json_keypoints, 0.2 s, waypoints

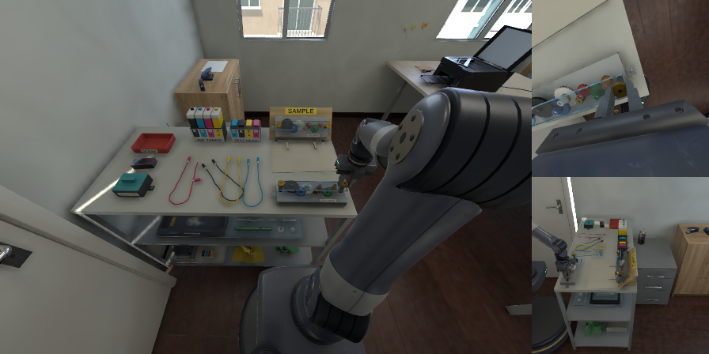R 417 -136 81, 0 0 -100, -10 -100 0, 23. Base. Head 0 50. Camera 18 153 594, 64 0 -77, 0 -100 0
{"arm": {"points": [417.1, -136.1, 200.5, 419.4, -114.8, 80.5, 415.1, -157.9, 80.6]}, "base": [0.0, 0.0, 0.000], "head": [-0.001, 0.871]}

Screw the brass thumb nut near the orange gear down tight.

{"arm": {"points": [417.1, -136.6, 201.1, 417.9, -118.1, 81.1, 416.5, -155.7, 81.2]}, "base": [0.6, 0.3, 0.000], "head": [0.011, 0.872]}
